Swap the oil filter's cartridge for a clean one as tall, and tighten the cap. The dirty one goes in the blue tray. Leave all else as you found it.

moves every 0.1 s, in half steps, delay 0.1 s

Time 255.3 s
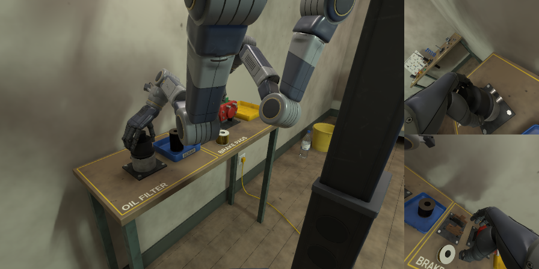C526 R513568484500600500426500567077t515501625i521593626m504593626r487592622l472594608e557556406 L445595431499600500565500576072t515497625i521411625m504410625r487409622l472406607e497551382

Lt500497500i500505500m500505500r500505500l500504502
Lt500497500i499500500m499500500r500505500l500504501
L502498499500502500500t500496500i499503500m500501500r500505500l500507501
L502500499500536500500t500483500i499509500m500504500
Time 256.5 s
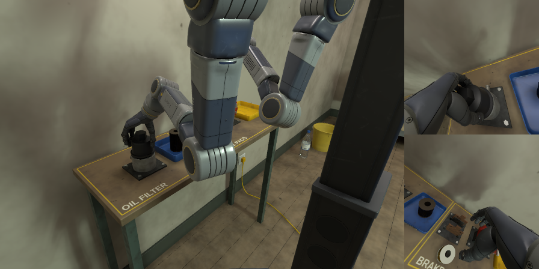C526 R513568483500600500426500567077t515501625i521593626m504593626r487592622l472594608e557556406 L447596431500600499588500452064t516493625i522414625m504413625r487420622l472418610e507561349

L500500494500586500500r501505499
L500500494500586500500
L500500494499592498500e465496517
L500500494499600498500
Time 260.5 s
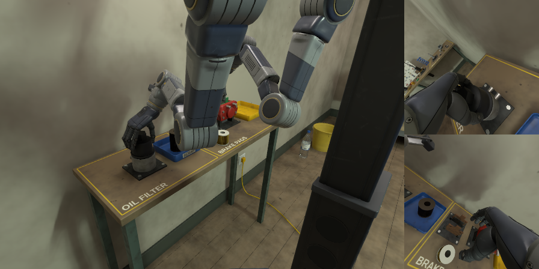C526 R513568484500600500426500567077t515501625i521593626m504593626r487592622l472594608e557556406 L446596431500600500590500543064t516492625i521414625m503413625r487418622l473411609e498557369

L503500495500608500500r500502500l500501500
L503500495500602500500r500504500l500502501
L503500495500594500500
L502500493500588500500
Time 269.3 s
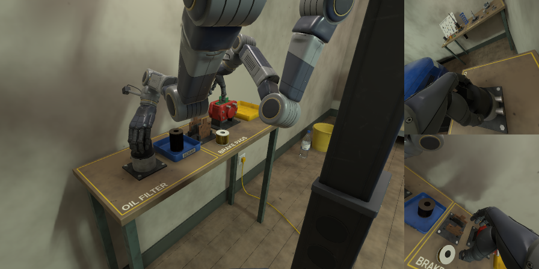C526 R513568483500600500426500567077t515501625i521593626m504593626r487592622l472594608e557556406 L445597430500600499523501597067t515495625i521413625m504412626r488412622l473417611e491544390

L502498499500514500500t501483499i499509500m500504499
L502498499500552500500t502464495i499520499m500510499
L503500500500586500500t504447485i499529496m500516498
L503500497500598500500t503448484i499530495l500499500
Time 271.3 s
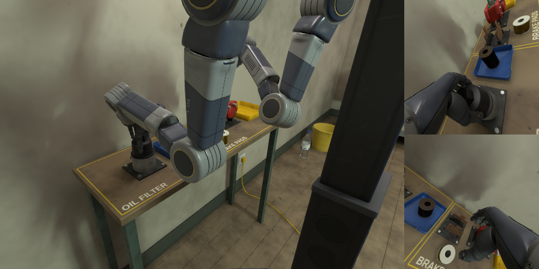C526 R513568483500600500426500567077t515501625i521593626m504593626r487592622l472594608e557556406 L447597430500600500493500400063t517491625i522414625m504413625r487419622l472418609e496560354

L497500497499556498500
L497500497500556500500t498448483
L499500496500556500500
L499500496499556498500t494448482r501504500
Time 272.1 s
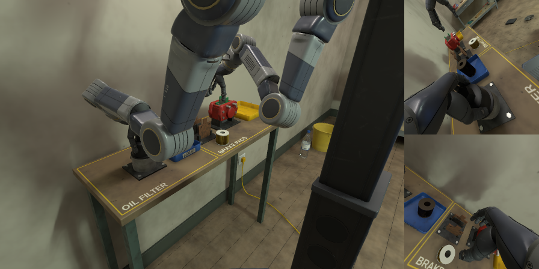C526 R513568484500600500426500567077t515501625i521593626m504593626r487592622l472594608e557556406 L446597430499600501444500417061t526489624i520413625m502414625r488420622l472418609e486556360

Lt488449482i501534494m503520496r501508498
L495498504499504498500
L494498502499500498500t494473496i500517499m501510499r501503500
L496496501500496500500t500499500i499500500m499500500r500499501
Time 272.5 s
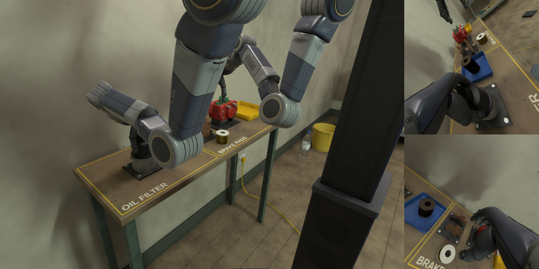C526 R513568483500600500426500567077t515501625i521593626m504593626r487592622l472594608e557556406 L447597430499600500450500413062t521490625i522414625m504413625r488419621l472418609e487557359

L496496501501492502500t500501500i498498500m499498500r500497501l500498500
L496496501500492500500t500501500i499497500m499497500r499496500l500497500
L497496500500492500500t499502499i499496500m500496500r500495500l500496500
L500496500500494500500t497508499i500492500m500492500r500492500l501494500
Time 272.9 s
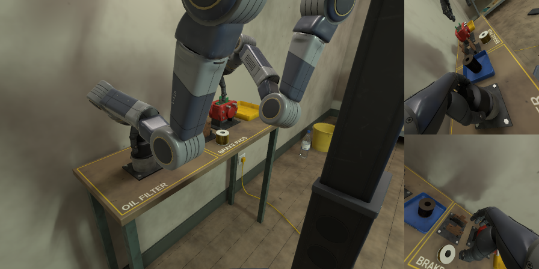C526 R513568483500600500426500567077t515501625i521593626m504593626r487592622l472594608e557556406 L446597430499600500455500411067t522493625i520411625m503411625r488416622l472417609e488557358

L500484500t495518498i500486499m501485500r500485500l501489498
L497462503500498500500t495513500i501491500m501489500r500489499
L495438504500488500500t497505500m501496500r500493499l499492497
L498420501500470500500t498498501i500503501m500503500l499495498
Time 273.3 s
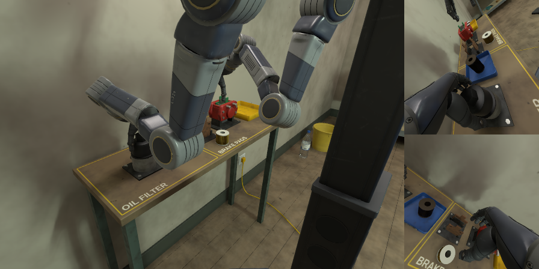C526 R513568483500600500426500567077t515501625i521593626m504593626r487592622l472594608e557556406 L445591430498600501459500409096t517509624i521397625m504397626r488402622l473405607e488557359

L497416484500452500500t499497501i500504500m500505500
L491422455500440500500
L481438429500438500500
L477458409499442498500
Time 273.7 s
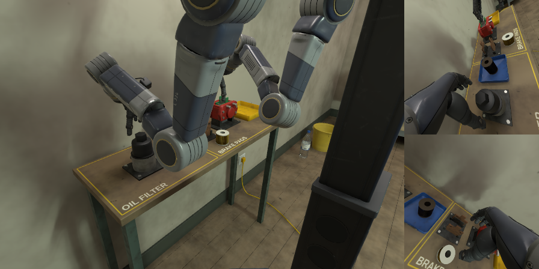C526 R513568483500600500426500567077t515501625i521593626m504593626r487592622l472594608e557556406 L443574424498600500496500400089t515506625i521402625m504401625r488401622l472401605e493559355

L472472400499444498500
L472476400498446501500
L476478413498454501500
L482482433499464498500
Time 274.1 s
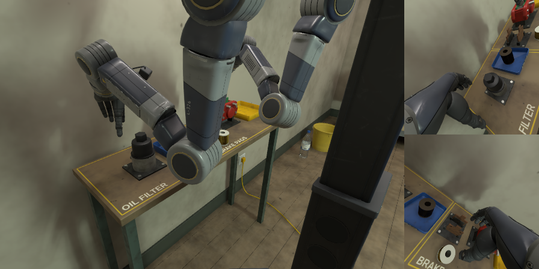C526 R513568483500600500426500567077t515501625i521593626m504593626r487592622l472594608e557556406 L437567403498600499538500407088t515505625i521402625m504402625r488401622l472401605e500561350

L490490458499478498500
L498496483498492501500
hold
hold
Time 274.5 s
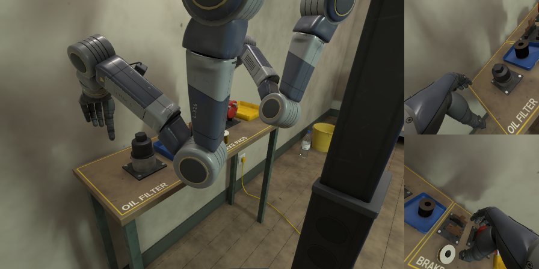C526 R513568483500600500426500567077t515501625i521593626m504593626r487592622l472594608e557556406 L435565395498600499551500414088t515505625i521402625m504402625r488401622l472401605e502561349

hold
hold
hold
L503498500
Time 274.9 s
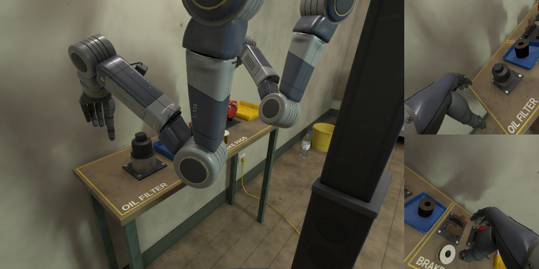C526 R513568483500600500426500567077t515501625i521593626m504593626r487592622l472594608e557556406 L435565395498600499550500414088t515505625i521402625m504402625r488401622l472401605e502561349

hold
hold
L503500500
hold
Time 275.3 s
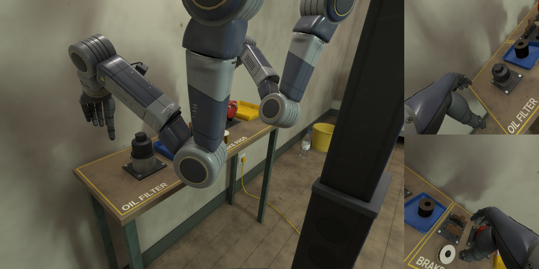C526 R513568483500600500426500567077t515501625i521593626m504593626r487592622l472594608e557556406 L435565395498600498550499414088t515505625i521402625m504402625r488401622l472401605e502561349

done
